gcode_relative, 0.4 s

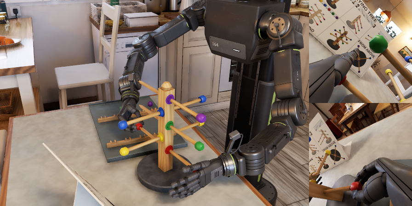R 625 79 105, -8 96 -28, 91 -4 -40, 15, tips 12 24 104, 20 51 105, 6 52 105, -9 36 47, -18 35 43. L 649 321 103, 47 -88 -6, -87 -47 13, 25, tips 47 -87 62, 23 -121 81, 3 -129 86, -15 -122 82, -33 -103 71. Base. Camera 1090 821 611, -53 -73 -44, -81 59 0

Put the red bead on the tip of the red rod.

T1 G91 G1 X0.0 Y7.2 Z-1.0 A0.0 B0.0 C0.0 S0.0
T2 G91 G1 X0.0 Y0.0 Z0.0 A0.0 B0.0 C0.0 S25.0
